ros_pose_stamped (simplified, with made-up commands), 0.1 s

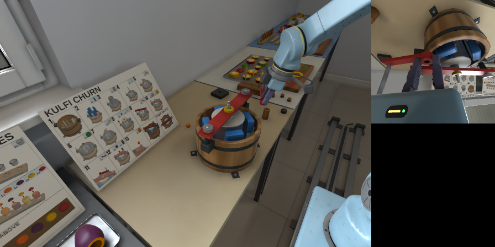R 405 -203 199, 23 11 -97, -42 91 0, 24. Base. Camera 243 393 564, 52 -59 -62, -78 -62 -6
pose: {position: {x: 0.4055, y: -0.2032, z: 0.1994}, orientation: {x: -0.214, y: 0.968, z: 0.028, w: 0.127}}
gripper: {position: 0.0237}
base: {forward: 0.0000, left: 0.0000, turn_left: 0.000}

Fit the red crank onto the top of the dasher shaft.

pose: {position: {x: 0.4258, y: -0.1750, z: 0.2342}, orientation: {x: -0.147, y: 0.981, z: 0.019, w: 0.128}}
gripper: {position: 0.0000}
base: {forward: 0.0000, left: -0.0002, turn_left: 0.000}
